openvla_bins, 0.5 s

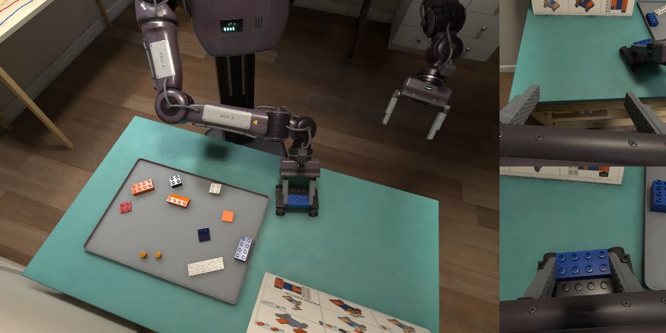R 142 99 826, -2 99 17, -100 -2 3, 63. L 434 -107 771, -33 92 20, -90 -37 23, 110. Base. Camera 807, 0 -51 -86

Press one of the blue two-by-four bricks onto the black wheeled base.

128 125 123 123 128 130 120 128 128 128 128 128 128 255 128 128 128
